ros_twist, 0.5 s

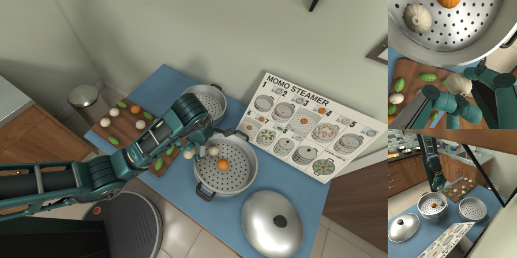R 542 38 175, -22 -10 -97, -87 -43 25, 41, tips 0 29 106, 25 14 152, -25 15 152. Base. Camera 437 -174 739, 23 44 -87, 90 -44 1

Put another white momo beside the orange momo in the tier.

twist: {linear: {x: 0.074, y: -0.158, z: -0.027}, angular: {x: 0.01, y: -0.01, z: -0.34}}
gripper: {position: 0.026}
thumb: {thumb_x: 0.000, thumb_y: 0.000, thumb_z: 0.000}
index: {index_x: 0.000, index_y: 0.000, index_z: 0.000}
middle: {middle_x: 0.000, middle_y: 0.000, middle_z: 0.000}
cmd_vel: {linear: {x: 0.000, y: 0.000}, angular: {z: 0.000}}
